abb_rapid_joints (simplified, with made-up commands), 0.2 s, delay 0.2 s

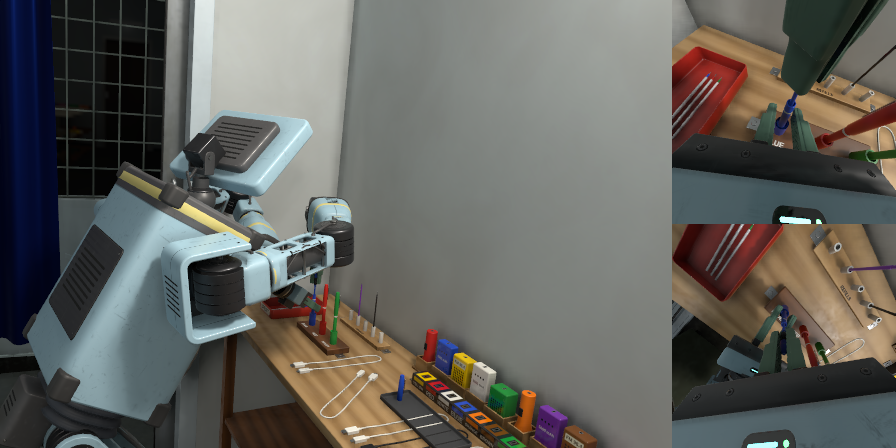R joints 126 -9 -89 58 -83 93 -165, 536 103 160, 0 1 -100, 79 -62 -1, 9. L joints 134 21 -128 124 29 -81 125, 537 105 76, 82 5 -56, 5 -100 -1, 22. Torso joints 376. Base. Camera -399 -1254 678, 58 79 -21, 82 -57 9
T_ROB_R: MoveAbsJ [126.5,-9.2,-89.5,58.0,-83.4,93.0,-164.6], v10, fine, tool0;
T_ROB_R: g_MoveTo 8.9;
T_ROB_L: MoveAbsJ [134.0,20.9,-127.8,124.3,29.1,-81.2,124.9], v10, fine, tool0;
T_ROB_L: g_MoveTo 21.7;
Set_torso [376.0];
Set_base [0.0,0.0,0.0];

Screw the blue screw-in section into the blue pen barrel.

T_ROB_R: MoveAbsJ [125.5,-9.0,-90.0,58.5,-84.0,92.1,-164.3], v40, fine, tool0;
T_ROB_R: g_MoveTo 0.0;
Set_base [0.0,0.1,0.0];
